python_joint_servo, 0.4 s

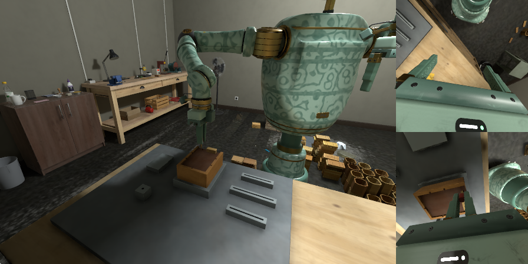R joints 85 118 -108 123 101 -78 -23, 184 -526 987, 0 0 -100, -79 61 0, 12. L joints 115 7 -96 102 -100 100 -118, 346 -40 1187, 0 0 -100, 0 100 0, 110. Torso joints 426. Base. Camera 749 -637 1274, -90 16 -41, 17 98 -1
right.servo_j([1.479, 2.057, -1.885, 2.153, 1.762, -1.368, -0.401])
right.gripper.move(0.012)
left.servo_j([2.011, 0.115, -1.668, 1.779, -1.746, 1.742, -2.054])
left.gripper.move(0.110)
torso.move(0.426)
base.move(0.000, 0.000, 0.000)

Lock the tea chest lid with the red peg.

right.servo_j([1.476, 2.041, -1.914, 2.155, 1.728, -1.336, -0.397])
right.gripper.move(0.000)
base.move(0.000, 0.000, 0.001)
